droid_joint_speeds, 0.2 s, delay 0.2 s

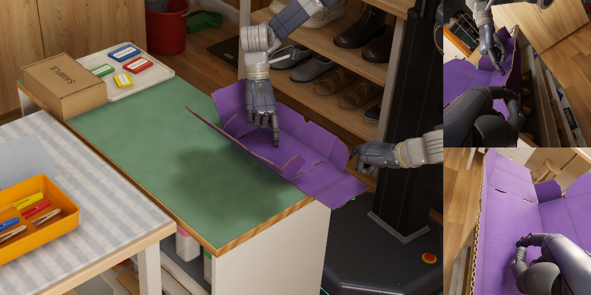R joints 25 49 -56 93 56 -88 -19, 473 -36 857, -5 -9 -99, 41 91 -10, 0, tips 33 78 94, 29 112 121, 6 40 64, -10 37 58, -22 37 55. L joints 81 38 -61 99 88 -98 -64, 389 256 856, 8 -25 -97, -30 92 -26, 0, tips 33 -78 95, 30 -109 122, 6 -40 64, -10 -37 59, -22 -37 54. Torso joints 509. Base. Camera 1479 1178 1954, -47 -65 -59, -82 57 1

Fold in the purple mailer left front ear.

[0.00, 0.00, 0.00, 0.00, 0.00, 0.00, 0.00, 1.00, 0.000, 0.000, 0.000, 0.000, -0.005, 0.002, 0.000, 0.000, 0.000, 0.000, 0.000, 0.000, 0.000, 0.000, 0.000, -0.61, 0.30, 0.11, -0.52, 0.17, 0.04, -0.23, 1.00, 0.000, 0.000, 0.000, -0.002, -0.005, 0.000, 0.000, 0.000, 0.000, 0.000, 0.000, 0.000, 0.000, 0.000, 0.000, 0.000, 0.000, 0.000, 0.00]
